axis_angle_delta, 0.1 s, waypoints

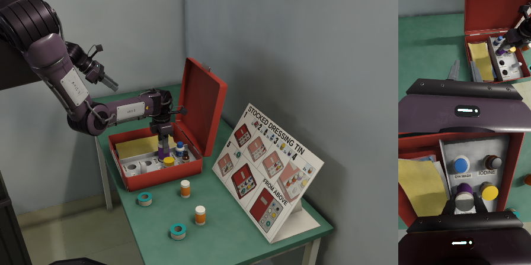R 504 -62 89, 0 0 -100, -27 -96 0, 40. L 464 220 263, 62 -34 -71, -48 -87 0, 24. Base. Camera -151 -1089 868, 54 67 -51, 78 -63 0

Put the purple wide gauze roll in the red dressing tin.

right position: 0.0 0.0 -0.2; gripper: 3.1
left position: -0.1 0.0 0.1
base: 0.0 0.0 0.0
